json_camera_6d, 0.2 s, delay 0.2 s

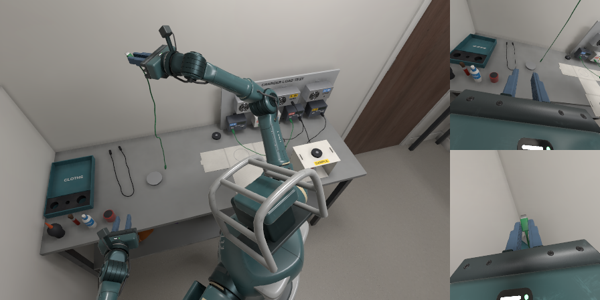R -272 -278 768, -89 -24 38, 43 -71 56, 15. L -357 245 891, -21 -49 85, 98 -15 15, 27. Base. Camera 1139, 3 -61 -79
{"right": {"position": [-0.272, -0.278, 0.768], "rotation": [-0.129, -0.663, -0.737, 0.429, -0.708, 0.562], "gripper": 0.015}, "left": {"position": [-0.357, 0.245, 0.891], "rotation": [-0.053, -0.861, -0.506, 0.977, -0.149, 0.152], "gripper": 0.027}, "base": [0.000, 0.000, 0.000]}

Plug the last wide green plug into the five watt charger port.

{"right": {"position": [-0.274, -0.277, 0.768], "rotation": [-0.131, -0.663, -0.737, 0.429, -0.708, 0.560], "gripper": 0.000}, "left": {"position": [-0.359, 0.245, 0.892], "rotation": [-0.055, -0.861, -0.506, 0.977, -0.151, 0.150], "gripper": 0.027}, "base": [-0.013, -0.013, -0.014]}
